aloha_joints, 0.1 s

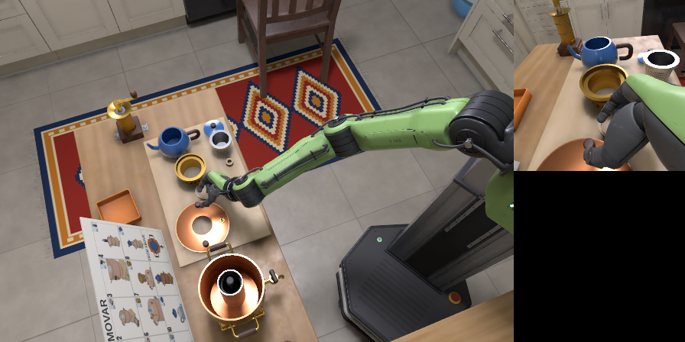R joints 4 44 63 -61 141, 424 -659 78, 57 -27 -77, -59 -80 -15, 24, tips 15 20 124, 15 74 125, 6 44 74, -10 40 66. Torso joints 803. Camera 677 -189 1249, -33 -31 -89, -67 74 -1
[0.078, 0.773, 1.106, -1.058, 2.468, 0.25, 0.015, 0.020, 0.124, 0.015, 0.074, 0.125, 0.006, 0.044, 0.074, -0.010, 0.040, 0.066, 0.803]

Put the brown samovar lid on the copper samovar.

[0.162, 0.731, 0.947, -0.955, 2.406, 0.20, 0.015, 0.023, 0.124, 0.015, 0.070, 0.125, 0.006, 0.044, 0.074, -0.010, 0.040, 0.066, 0.803]
